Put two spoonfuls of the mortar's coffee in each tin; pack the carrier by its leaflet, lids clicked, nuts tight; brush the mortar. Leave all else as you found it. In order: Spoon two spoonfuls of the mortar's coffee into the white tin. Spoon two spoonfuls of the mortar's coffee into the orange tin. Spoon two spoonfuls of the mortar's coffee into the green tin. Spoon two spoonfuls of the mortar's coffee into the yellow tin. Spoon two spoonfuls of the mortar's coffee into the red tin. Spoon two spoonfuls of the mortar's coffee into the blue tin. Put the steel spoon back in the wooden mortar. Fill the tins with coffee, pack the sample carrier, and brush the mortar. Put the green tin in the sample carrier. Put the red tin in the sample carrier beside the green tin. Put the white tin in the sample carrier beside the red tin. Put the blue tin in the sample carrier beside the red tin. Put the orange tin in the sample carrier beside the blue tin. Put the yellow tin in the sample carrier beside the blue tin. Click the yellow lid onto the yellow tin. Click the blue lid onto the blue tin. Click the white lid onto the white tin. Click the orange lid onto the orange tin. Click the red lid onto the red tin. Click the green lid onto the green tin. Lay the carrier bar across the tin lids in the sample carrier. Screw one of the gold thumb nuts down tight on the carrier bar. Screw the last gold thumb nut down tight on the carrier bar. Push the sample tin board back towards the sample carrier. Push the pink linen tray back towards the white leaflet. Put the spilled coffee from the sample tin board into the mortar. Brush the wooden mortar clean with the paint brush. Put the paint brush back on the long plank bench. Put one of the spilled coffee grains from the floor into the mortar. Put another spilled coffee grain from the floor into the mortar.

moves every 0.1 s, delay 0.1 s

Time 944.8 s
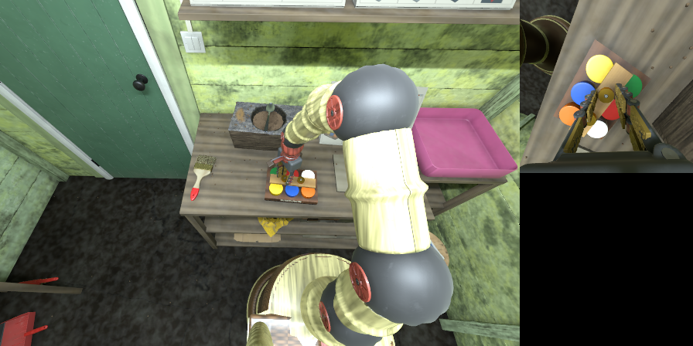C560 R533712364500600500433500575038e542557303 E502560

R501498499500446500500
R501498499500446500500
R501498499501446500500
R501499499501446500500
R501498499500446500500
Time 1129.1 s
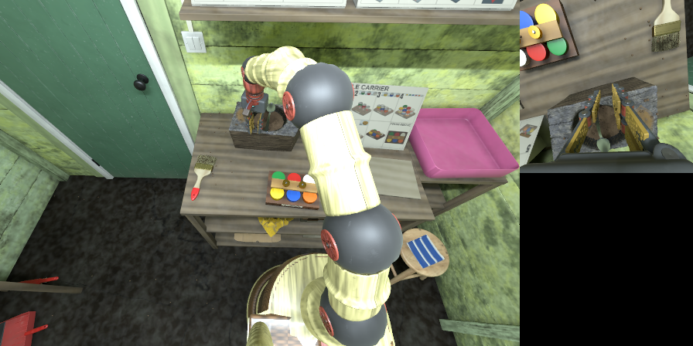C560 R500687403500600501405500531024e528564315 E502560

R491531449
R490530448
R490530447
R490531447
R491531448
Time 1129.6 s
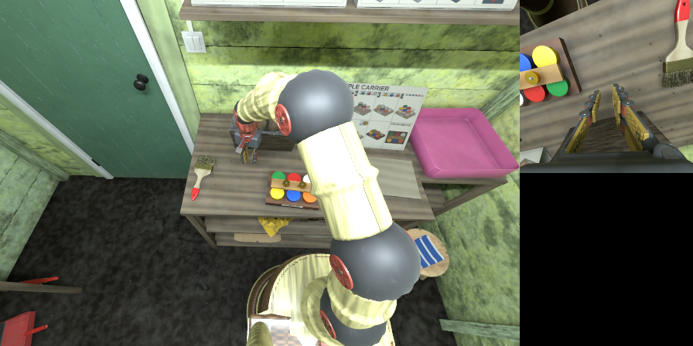C560 R494705375500600501405500531024e524561306 E502560

R491531449
R490531449
R490530451
R494526466
R498520484
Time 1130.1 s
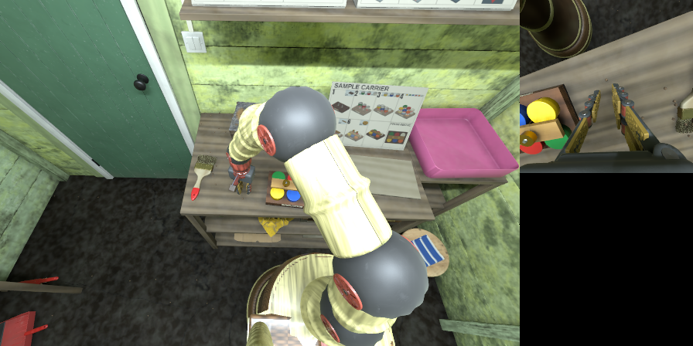C560 R488722350500600501405500531024e517564301 E502560

R501515496
R501512499
R501506499
hold
hold
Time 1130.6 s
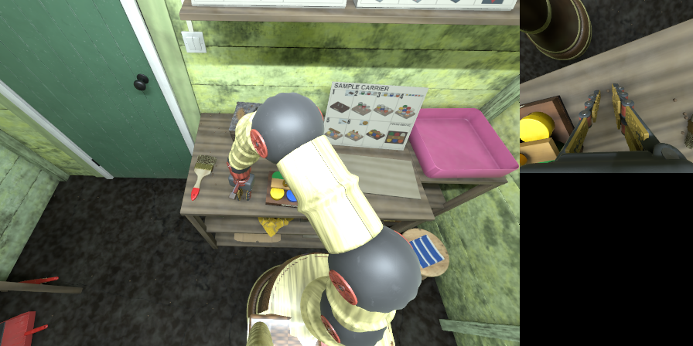C560 R488727349500600500405500531024e516567303 E502560

R501501499500500500482
hold
hold
hold
hold
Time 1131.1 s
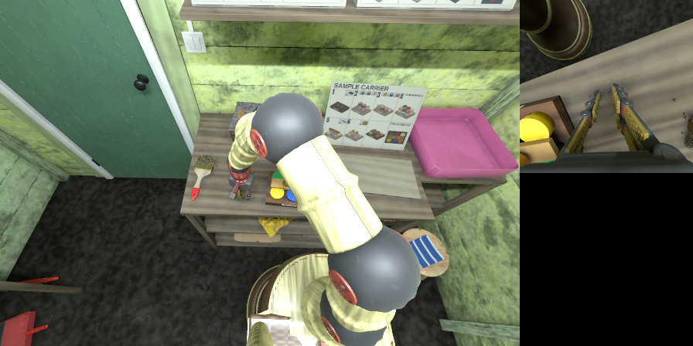C560 R488728350500600500405500531017e515568304 E502560

R500500499
hold
hold
R501494499
R501486499
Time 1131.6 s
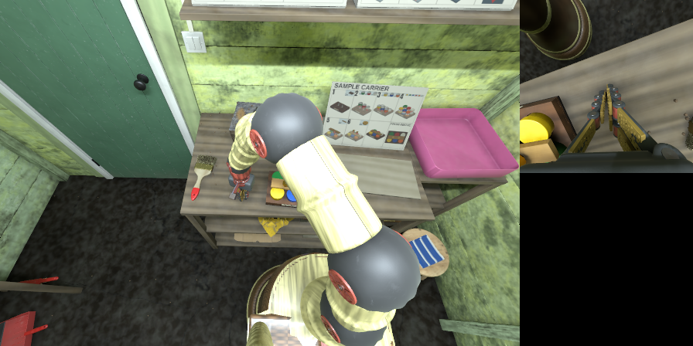C560 R488727349500600500405500531003e516567303 E502560

R503476508
R506469524
R509466539
R511465548
R512465551
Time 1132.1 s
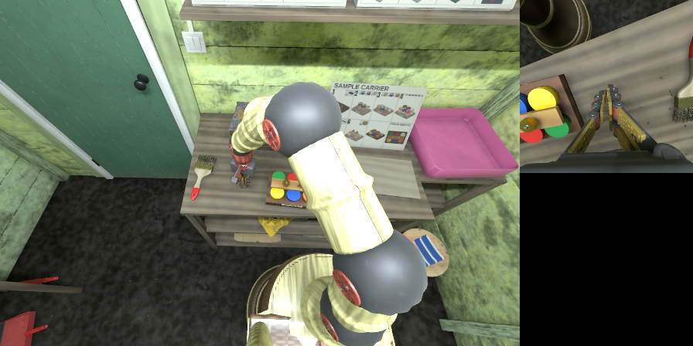C560 R491714362499600500405499532003e520562303 E502560

R512465552
R512464551
R512464551
R512465552
R512465552
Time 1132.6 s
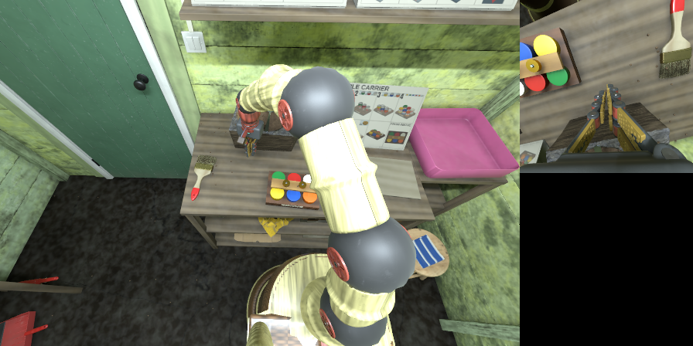C560 R497695390500600500405500532003e526562310 E502560

R512469552
R513475553
R514486556
R513497558
R511507549
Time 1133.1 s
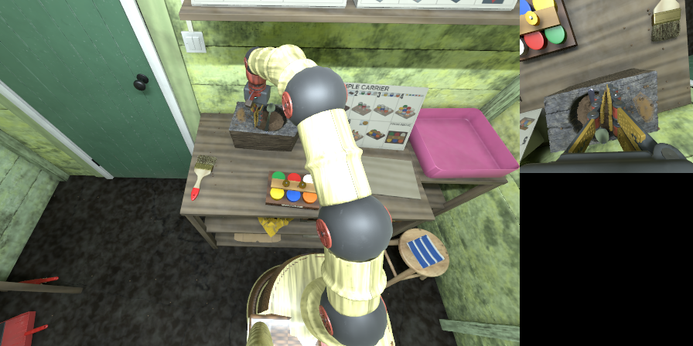C560 R505683424500600499405500532003e530576328 E502560

R507511530
R504509513
hold
hold
hold
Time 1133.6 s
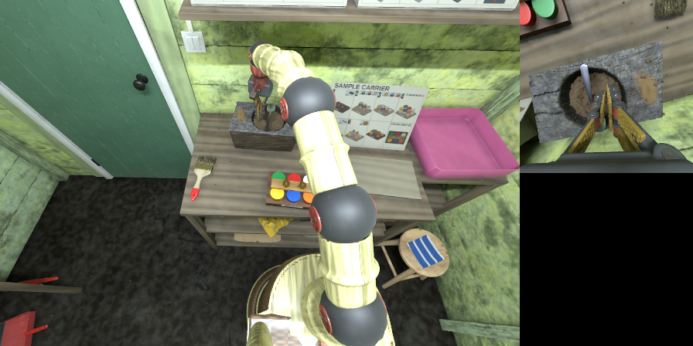C560 R507687432500600500405500532003e530584334 E502560

hold
hold
hold
R500499499
hold
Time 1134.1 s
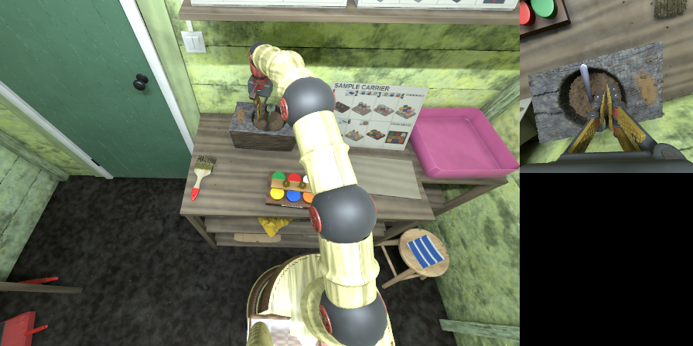C560 R507687432500600500405500532003e530584334 E502560

hold
hold
R502498499500500501521
hold
hold
hold
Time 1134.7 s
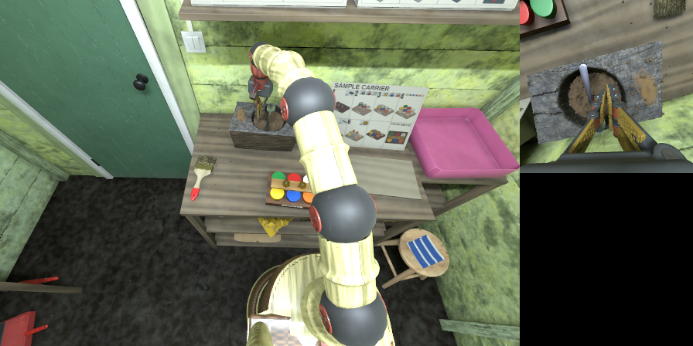C560 R507688432499600500405499532003e530584334 E502560

hold
hold
hold
hold
R501496498
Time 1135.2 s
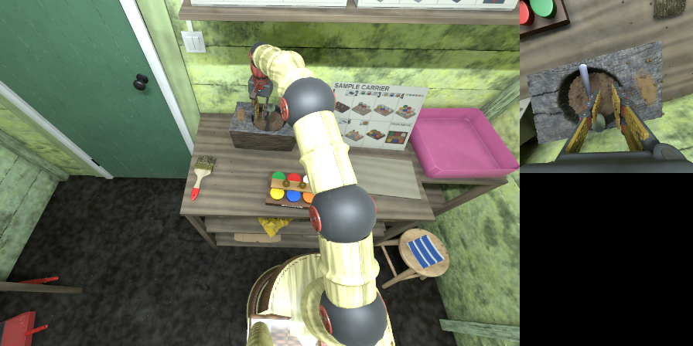C560 R507688432499600500405499532024e530584334 E502560

R500490497
R496485491
R484486474
R473490457
R469494451
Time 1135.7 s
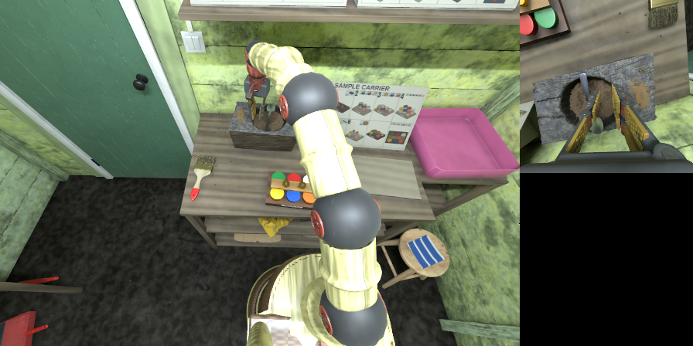C560 R501683424499600500405499532024e529579329 E502560

R471500453
R474513458
R476525462499500500500
R479536466
R480542468
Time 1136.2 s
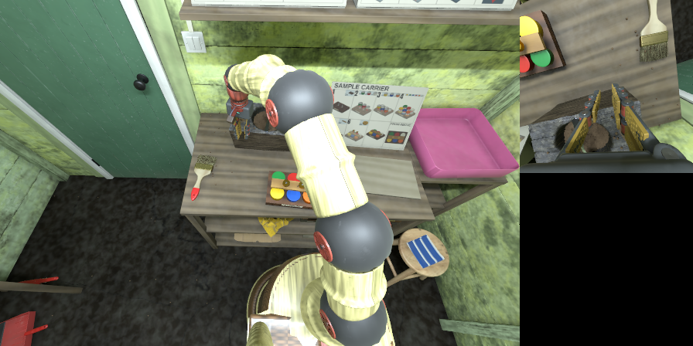C560 R485693401500600500405500532024e520569317 E502560

R481545469
R482546469
R482546469
R483543472
R490533483
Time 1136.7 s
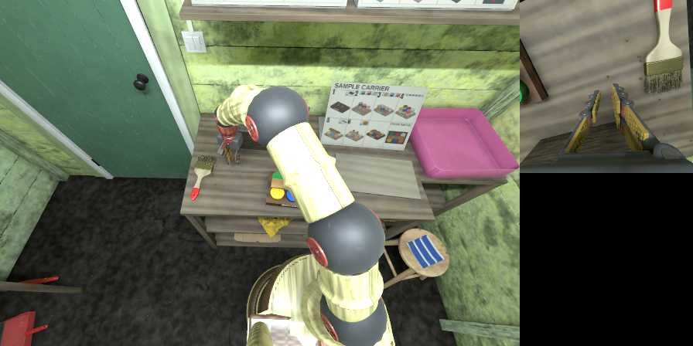C560 R475717386500600500405500532024e513576317 E502560

R497523492
R500514498
R501511498
R501505499
hold
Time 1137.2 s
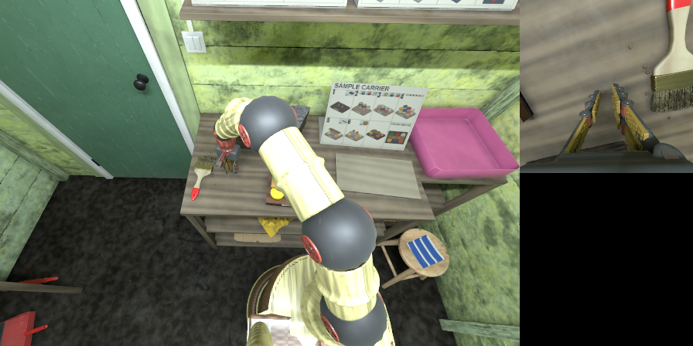C560 R473727383500600500405500532024e509582319 E502560

hold
R501501499500500500483
hold
hold
hold
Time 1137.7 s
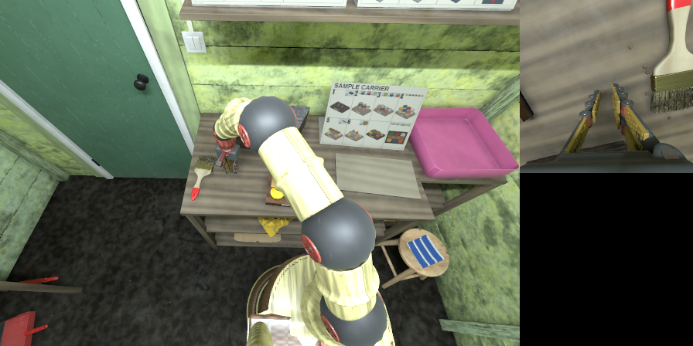C560 R473727384500600500405500532023e509583319 E502560

hold
hold
hold
hold
R501497499
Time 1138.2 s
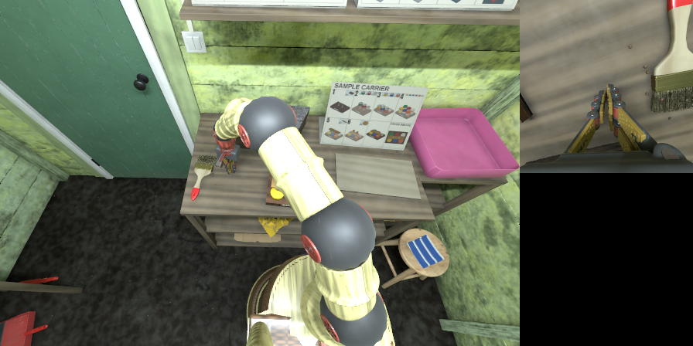C560 R473728384500600500405500531004e509583319 E502560

R501490499
R503481501
R510470507
R519462514
R527457522
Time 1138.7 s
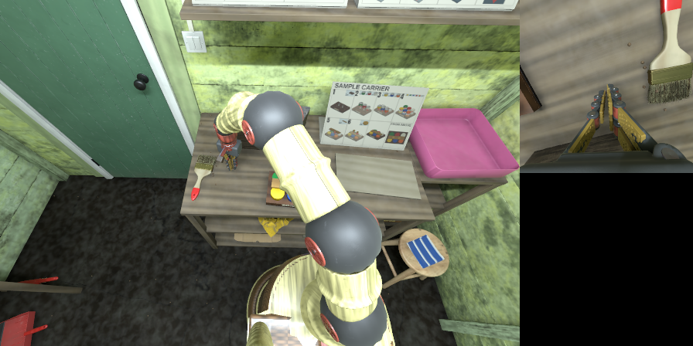C560 R476719386500600500405500532004e512578317 E502560

R531456526
R532456527
R531457528
R530461531
R528466535
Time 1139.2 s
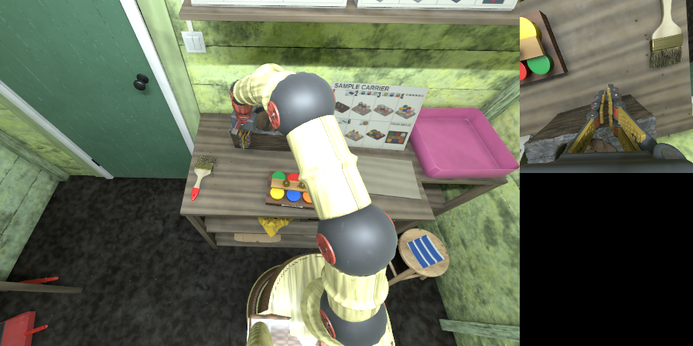C560 R494694402499600500405499532004e525569318 E502560

R525474541
R522481547
R520488552
R517493550
R511501533
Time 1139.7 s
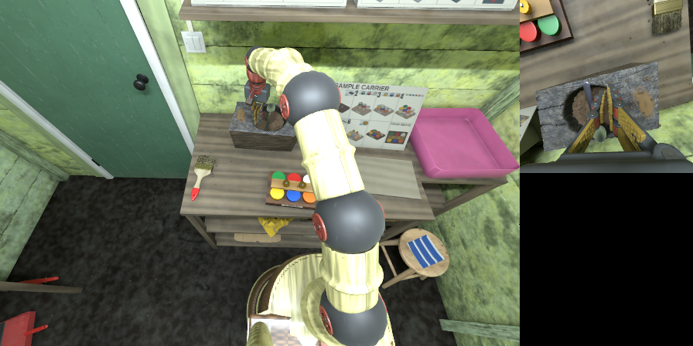C560 R505685428500600499405500532004e529581331 E502560

R506505515
R502503503
hold
hold
hold
